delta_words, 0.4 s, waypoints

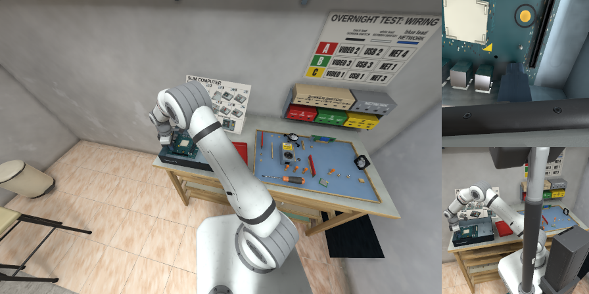R -280 650 541, 1 100 0, 7 0 -100, 0. Base. Camera 1536, 0 76 64, 100 0 0

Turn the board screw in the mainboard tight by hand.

R right 0 ccw 56 B500500500
